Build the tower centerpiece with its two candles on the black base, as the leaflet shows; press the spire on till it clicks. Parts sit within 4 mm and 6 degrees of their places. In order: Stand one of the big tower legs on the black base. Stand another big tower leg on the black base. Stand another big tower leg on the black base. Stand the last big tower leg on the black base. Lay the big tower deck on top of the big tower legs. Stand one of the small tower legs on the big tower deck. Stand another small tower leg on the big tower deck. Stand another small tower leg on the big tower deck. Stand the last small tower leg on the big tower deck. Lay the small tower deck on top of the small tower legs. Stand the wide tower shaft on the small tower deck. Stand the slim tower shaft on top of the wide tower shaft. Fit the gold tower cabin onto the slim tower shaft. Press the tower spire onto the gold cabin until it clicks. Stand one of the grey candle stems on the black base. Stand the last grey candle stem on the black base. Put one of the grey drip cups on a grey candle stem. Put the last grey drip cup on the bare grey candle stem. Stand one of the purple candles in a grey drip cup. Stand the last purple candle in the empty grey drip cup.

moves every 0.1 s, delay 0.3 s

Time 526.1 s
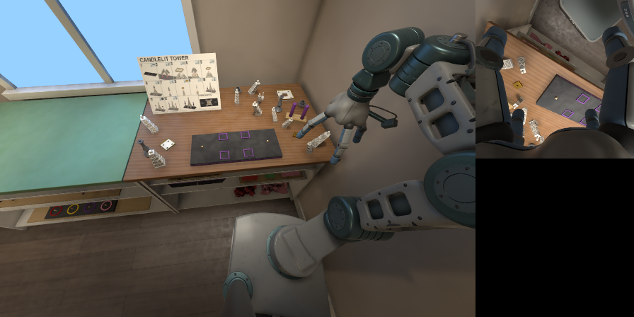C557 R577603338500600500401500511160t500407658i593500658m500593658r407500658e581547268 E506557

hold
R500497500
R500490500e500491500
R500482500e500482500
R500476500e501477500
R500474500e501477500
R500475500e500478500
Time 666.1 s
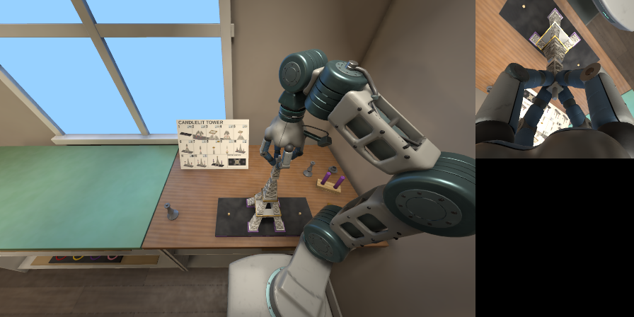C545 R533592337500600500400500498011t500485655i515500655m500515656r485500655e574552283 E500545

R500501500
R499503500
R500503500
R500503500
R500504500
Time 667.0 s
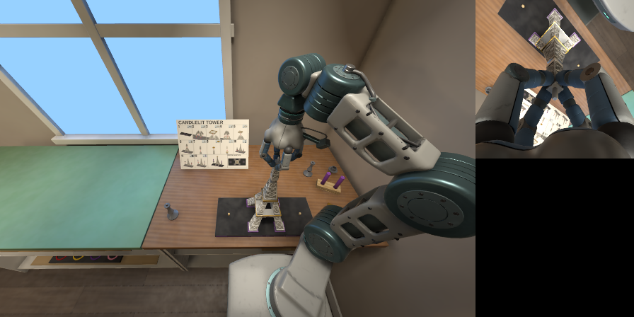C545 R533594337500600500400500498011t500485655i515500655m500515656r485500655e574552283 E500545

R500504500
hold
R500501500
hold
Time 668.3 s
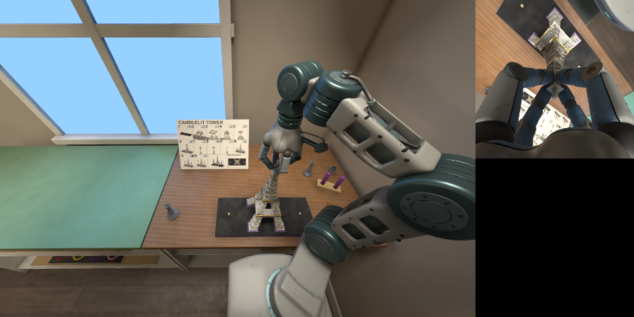C545 R532597337500600500400500498020t500481656i520500656m500520656r481500656e575552282 E500545

R500494500t500499501i501500501r498500501
R500484500i501500501
R500473500502499501500t500490501i510500501m500510501r490500501
R500465500505498503500t500490500i510500500m500510500
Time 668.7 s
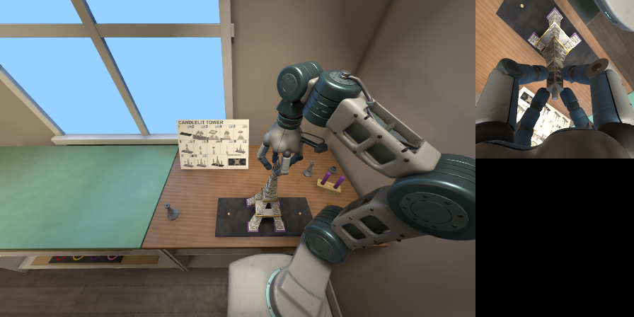C545 R532597337500600500400500498032t500475657i525500657m500525657r475500657e575552282 E500545

R508472507504496503500m500508500r492500500
R520492519500493500500
R529513528497490497500
R533527529497489496500
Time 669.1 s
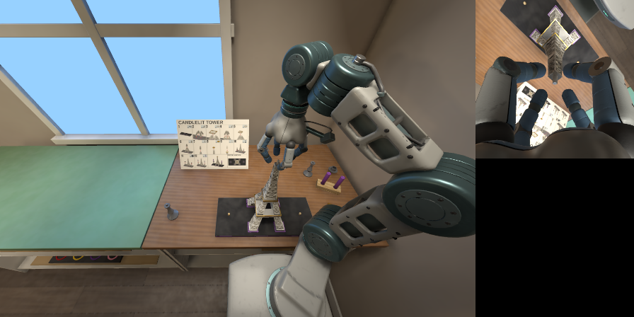C545 R534584338496600504400497495050t500465658i534500657m500534657r466500658e573552283 E500545

R534534525498489497500
R534537523500489499500
R531535520501490500500
R527530514501491500500
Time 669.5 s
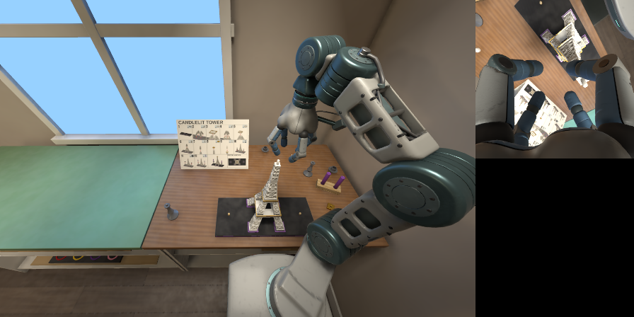C545 R545591348500600500402500482052t500464657i535500657m500535657r465500657e572551286 E500545

R524527511501492499500e509501502
R526528511500492500500e514504504
R531534510500491500500e514505504
R535539508501490500500
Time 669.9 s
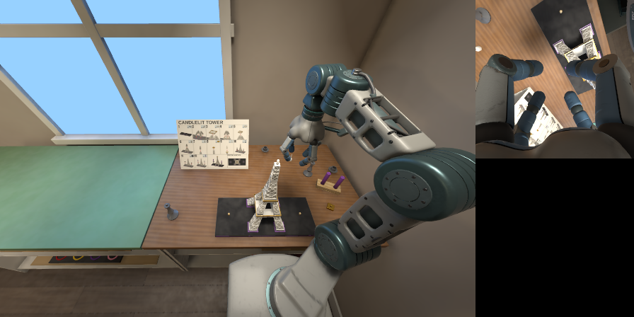C545 R559606356500600500406500467052t500464657i536500657m500535657r465500657e575551287 E500545

R536540505501489500500
R537540503501489500500
R537540499501489500500
R537540495501489500500
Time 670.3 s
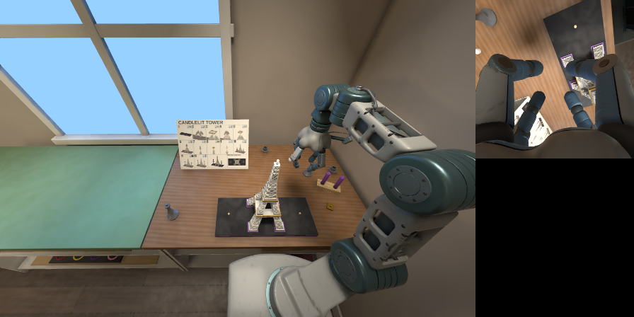C545 R573622360500600499412500453052t500464657i536500657m500535657r465500657e579553289 E500545

R537540493501489499500
R537540491500489499500
R536539489500489500500
R535539489501489500500
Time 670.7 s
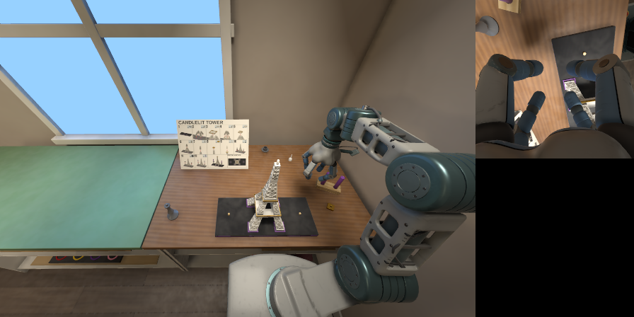C545 R587637359499600500419499441052t500464657i536500657m500535657r465500657e584555289 E500545

R535539488501489499500
R534539488501489499500
R533538489500489500500
R530536490500490500500
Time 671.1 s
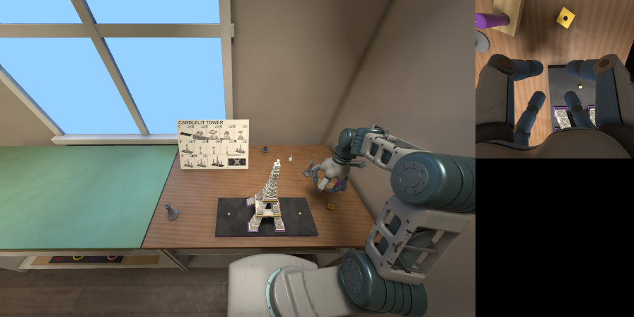C545 R602654355499600500431499428052t500464657i536500657m500535657r465500657e589558292 E500545

R524532492501492499500e514514506
R516527494501494499500e511513505
R508522497500496499500
R502515500500498500500
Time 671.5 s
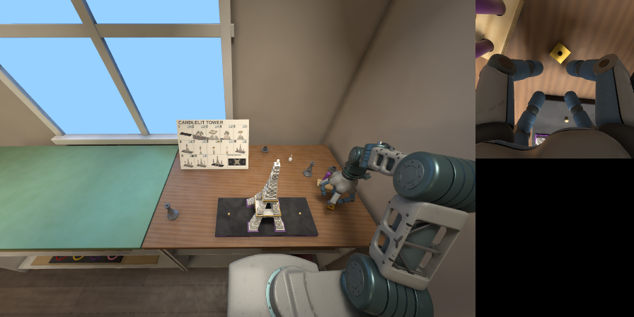C545 R617672349500600500444499417052t500464657i536500657m500535657r465500657e596563296 E500545

R500507500
hold
hold
hold
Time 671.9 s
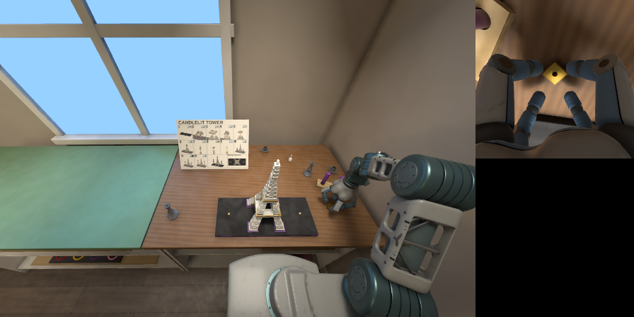C545 R619679349500600500447499415052t500464657i536500657m500535657r465500657e599566298 E500545

hold
R500504500
R500509500
R500512500
R500512500
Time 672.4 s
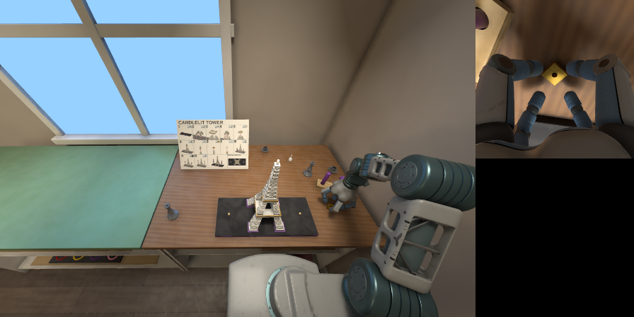C545 R619679349500600500447500415052t500464657i536500657m500535657r465500657e599567299 E500545

R500511500
R500509500
hold
hold
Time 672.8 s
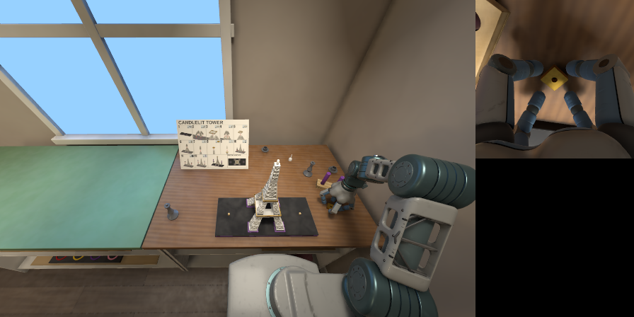C545 R619684349500600500447500415052t500464657i536500657m500535657r465500657e600569301 E500545

hold
Rt500511500i489500500m500488500r512500500
hold
Rt500512500i488500500m500488500r512500500
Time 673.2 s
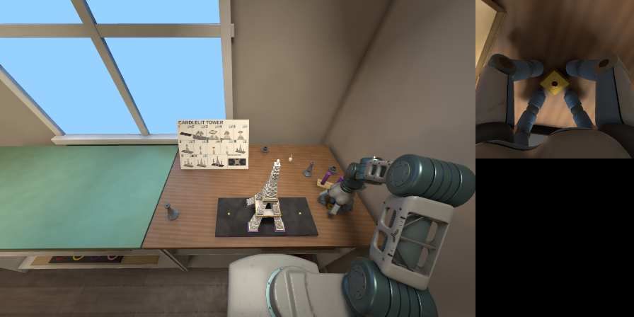C545 R619685349500600500447500415051t500465657i535500657m500535657r465500657e600569301 E500545

R500501500t500508500i491500500m500492500r508500500
Rt500504498i493500497m500493497r507500497
Rt500508496i488500494m500486493r513500493
Rt500511494i483500491m500481490r518500490
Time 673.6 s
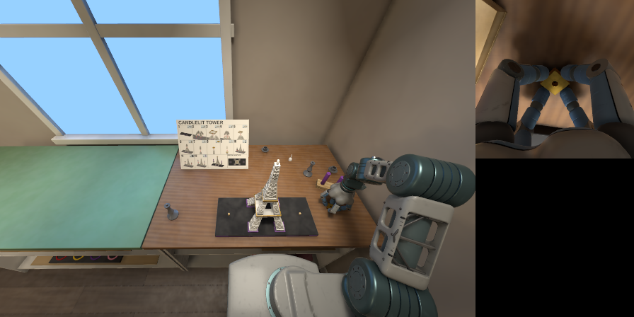C545 R619685349500600500447500415029t500476658i524500658m500524658r476500658e600569301 E500545

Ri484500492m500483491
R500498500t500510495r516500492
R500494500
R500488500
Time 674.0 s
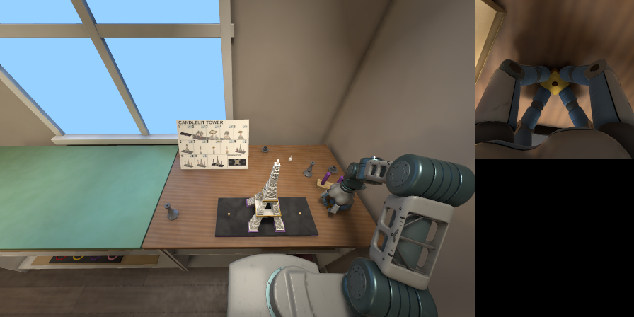C545 R619685349500600500447500415026t500477657i523500657m500523657r478500657e600569302 E500545

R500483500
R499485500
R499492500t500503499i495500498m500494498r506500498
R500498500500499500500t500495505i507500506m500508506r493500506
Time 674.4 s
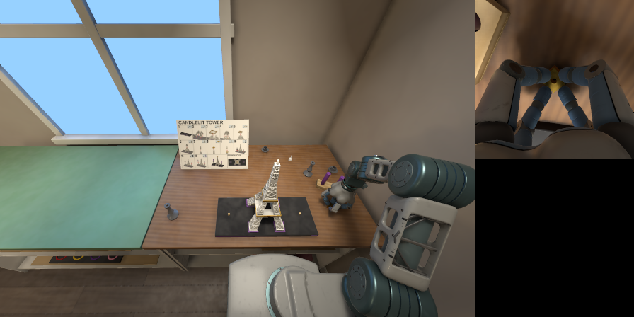C545 R619681349500600500447500415007t500485653i512500652m500511651r489500652e599567299 E500545

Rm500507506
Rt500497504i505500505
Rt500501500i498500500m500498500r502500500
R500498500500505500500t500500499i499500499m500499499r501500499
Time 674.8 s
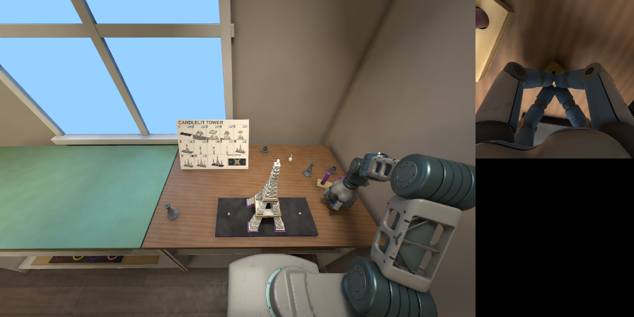C545 R619679349500600500448500415014t500483656i516500655m500515655r485500655e599566298 E500545

R500495500500513500500t500492500i508500500m500508500r492500500
R500494500500521500500t500484501i517500501m500517501r482500501
R500496500500526500500t500484501i518500502m500518502r481500502
R500498500500529500500i513500501r487500501
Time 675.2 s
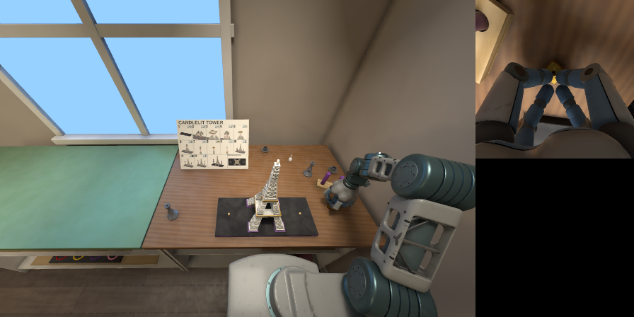C545 R619677349500600500437500422022t500478657i520500656m500520656r481500656e598566298 E500545

R500498501500531500500
R500498501500531500500e500502499
R501499501499530500500
R501499500500530500500
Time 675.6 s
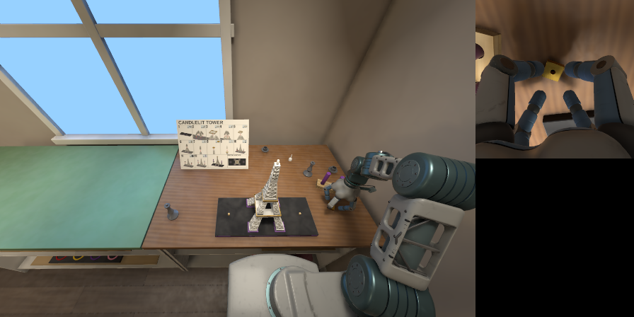C545 R619676349500600500413500451050t500465658i535500658m500534658r465500658e598564298 E500545

R501500501500529500500
R501501501500528500500
R501502501500528500500
R500502500500528500500
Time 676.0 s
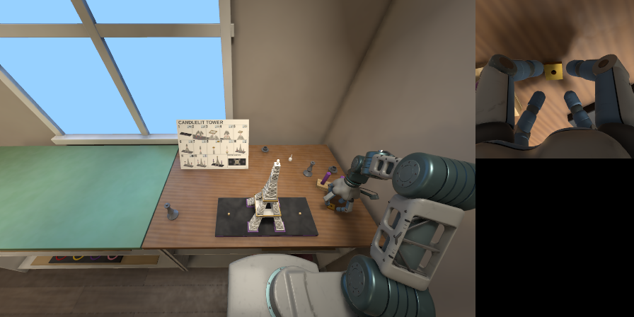C545 R619676349500600500400500494051t500465658i536500658m500535658r465500658e598564298 E500545

R500502500500527500500
R500503500500523500500
R500505500500518500500
R500505500500511500500
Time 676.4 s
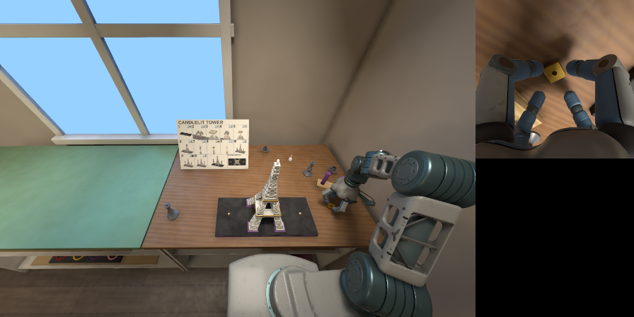C545 R620677349500600500408500539051t500465658i536500658m500535658r465500658e598564299 E500545

hold
hold
R500500500
R500504500
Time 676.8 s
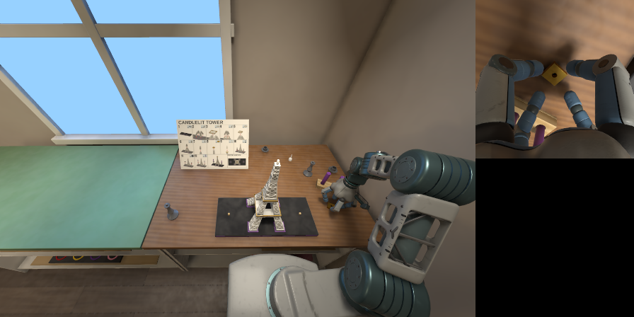C545 R619679349500600500414500551051t500465658i536500658m500535658r465500658e598565300 E500545

R500509500
R500512500
R499513500
R499511500
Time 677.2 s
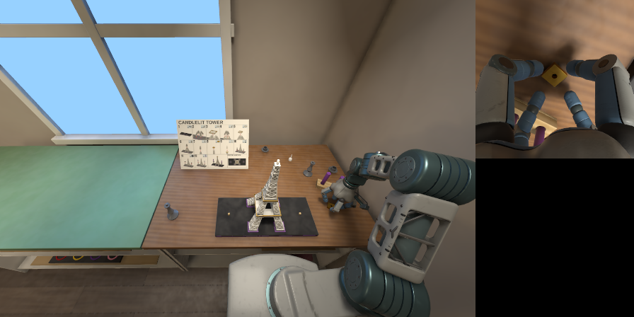C545 R620681349500600500414500551051t500465658i536500658m500535658r465500658e599565301 E500545

R500508500
R500504500
hold
R500501500t500512500i487500500m500487500r512500500
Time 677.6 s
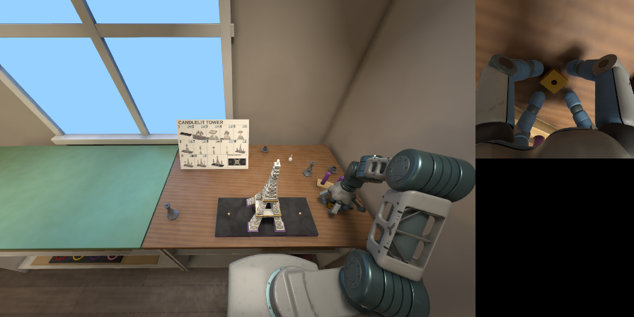C545 R619685349500600500414500551051t500465658i536500658m500535658r465500658e600568304 E500545

hold
Rt500513500i487500500m500487500r513500500
Rt500503499i496500499m500496499r504500499
Rt500506497i491500496m500490495r509500496
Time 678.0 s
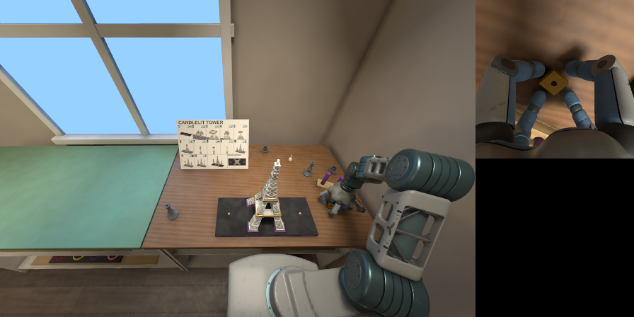C545 R619685349500600500414500551031t500475658i526500658m500525658r474500658e600568304 E500545

Rt500510494i485500492m500483491r516500491
R500499500t500512495i484500492m500481491r518500491
R500494500t500511495
R500488500r516500492
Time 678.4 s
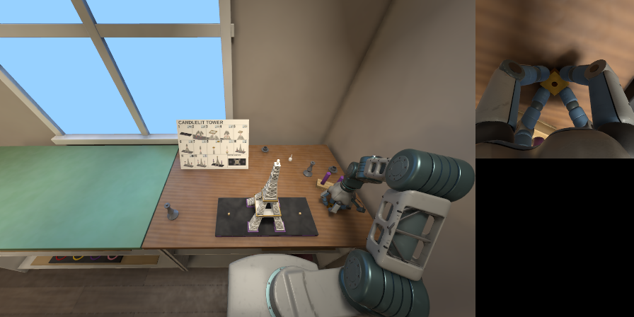C545 R619685349500600500414500551027t500477657i523500657m500523657r477500657e600568304 E500545

R500483500
R500484500
hold
hold
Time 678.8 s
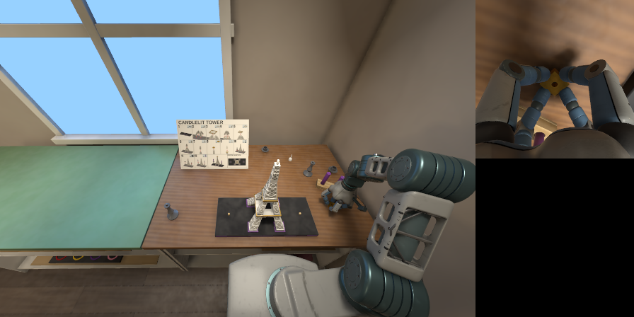C545 R619681349500600500414500551026t500477657i522500657m500523657r477500657e599565301 E500545

hold
R499490500500499500500
R496478499500498500500
R489468498500497500500
